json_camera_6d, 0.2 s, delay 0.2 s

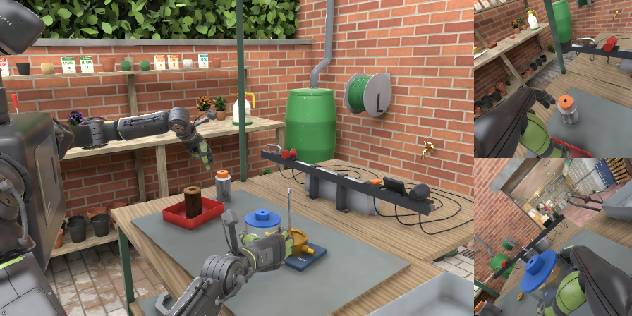R 61 181 876, -8 -8 99, 100 -4 8, 75, tips 15 2 124, 21 92 125, 4 92 125, -13 94 122, -28 91 108. L -99 23 1307, 37 90 24, 2 25 -97, 80, tips 15 0 125, 24 -94 126, 7 -94 125, -10 -41 64, -22 -40 58. Base. Camera 540, -3 -96 -26
{"right": {"position": [0.061, 0.181, 0.876], "rotation": [-0.037, -0.995, -0.088, 0.996, -0.044, 0.078], "gripper": 0.075, "thumb": [0.015, 0.002, 0.124], "index": [0.021, 0.092, 0.125], "middle": [0.004, 0.092, 0.125], "ring": [-0.013, 0.094, 0.122], "little": [-0.028, 0.091, 0.108]}, "left": {"position": [-0.099, 0.023, 1.307], "rotation": [0.929, -0.362, -0.080, 0.016, 0.254, -0.967], "gripper": 0.080, "thumb": [0.015, 0.000, 0.125], "index": [0.024, -0.094, 0.126], "middle": [0.007, -0.094, 0.125], "ring": [-0.010, -0.041, 0.064], "little": [-0.022, -0.040, 0.058]}, "base": [0.000, 0.000, 0.000]}

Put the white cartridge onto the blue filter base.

{"right": {"position": [0.061, 0.180, 0.876], "rotation": [-0.038, -0.995, -0.089, 0.996, -0.045, 0.078], "gripper": 0.060, "thumb": [0.016, 0.036, 0.121], "index": [0.020, 0.075, 0.125], "middle": [0.004, 0.084, 0.125], "ring": [-0.012, 0.088, 0.122], "little": [-0.027, 0.090, 0.108]}, "left": {"position": [-0.059, 0.023, 1.368], "rotation": [0.928, -0.367, -0.065, 0.035, 0.259, -0.965], "gripper": 0.080, "thumb": [0.015, 0.000, 0.124], "index": [0.024, -0.094, 0.125], "middle": [0.006, -0.094, 0.125], "ring": [-0.010, -0.041, 0.066], "little": [-0.022, -0.040, 0.058]}, "base": [0.000, 0.000, 0.000]}
